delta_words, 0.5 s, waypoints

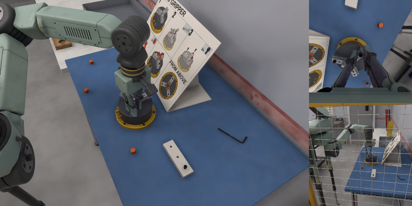R -43 499 419, 0 100 0, -74 0 -68, 15. Camera 601, 3 75 66, 100 -4 0

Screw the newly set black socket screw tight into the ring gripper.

R right 2 away 5 ccw 52
